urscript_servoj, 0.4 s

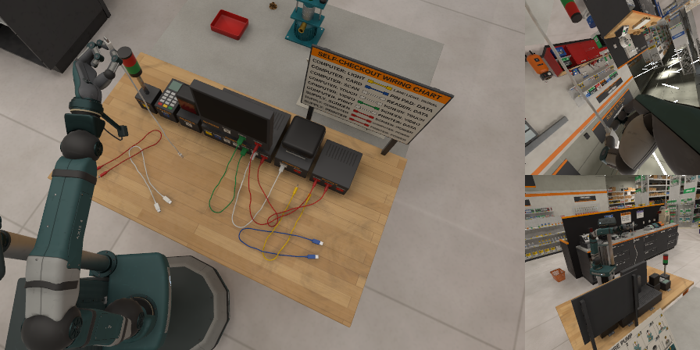R joints -82 -5 90 -11 -102, 174 576 1516, 68 65 34, -69 72 0, 5, tips 17 32 107, 19 59 109, 6 46 63. Torso joints 570. Base. Camera 473 39 2088, 2 35 -94, 100 -6 0
servoj([-1.4364, -0.0833, 1.5690, -0.1891, -1.7813])
rq_move(242)
set_thumb([0.017, 0.032, 0.107])
set_index([0.019, 0.059, 0.109])
set_middle([0.006, 0.046, 0.063])
set_torso([0.570])
set_base([0.000, 0.000, 0.0000])

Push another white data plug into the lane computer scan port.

rq_move(255)
set_thumb([0.016, 0.036, 0.104])
set_index([0.020, 0.048, 0.102])
set_base([0.000, 0.000, 0.0003])
